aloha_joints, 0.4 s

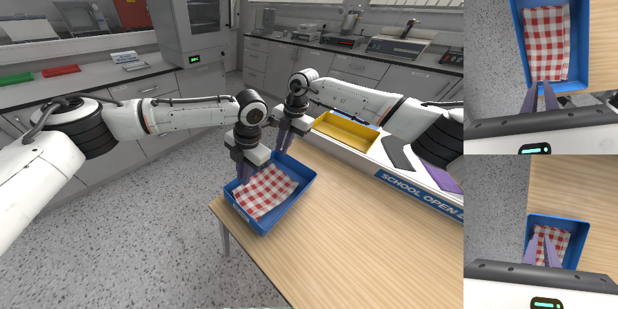R joints 87 27 -88 65 -93 89 -93, 587 -194 125, 1 0 -100, -75 -66 -1, 16. L joints 89 5 -92 82 89 -88 28, 451 -39 124, 1 0 -100, -75 -66 0, 16. Torso joints 378. Base. Head 0 46. Camera 151 0 549, 70 0 -72, 0 -100 0
[1.548, 0.088, -1.604, 1.424, 1.546, -1.529, 0.485, 0.12, 1.521, 0.469, -1.543, 1.130, -1.618, 1.548, -1.632, 0.12, 0.378, 0.000, 0.000, 0.000, -0.001, 0.798]

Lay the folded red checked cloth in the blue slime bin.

[1.578, 0.082, -1.571, 1.434, 1.575, -1.570, 0.500, 0.12, 1.556, 0.481, -1.533, 1.149, -1.601, 1.597, -1.625, 0.12, 0.378, 0.000, 0.000, 0.000, -0.001, 0.798]
